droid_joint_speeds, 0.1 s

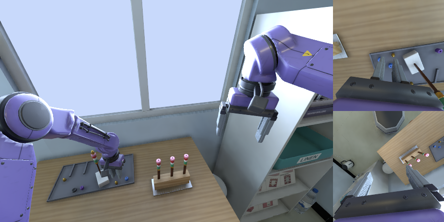R joints 140 24 69 80 90 125 -172, 478 -100 449, 0 0 -100, 0 100 0, 94. L joints 137 20 -5 101 -9 -41 17, 489 360 85, 0 -1 -100, -12 99 -1, 23. Torso joints 719. Base. Camera 138 22 698, 83 21 -51, 24 -97 0

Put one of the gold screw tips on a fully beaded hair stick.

[0.00, 0.01, 0.00, 0.01, 0.00, 0.00, 0.00, 0.00, -0.15, 0.01, 0.01, -0.05, -0.03, 0.11, -0.05, 0.75, 0.000, 0.000, 0.000, 0.00]
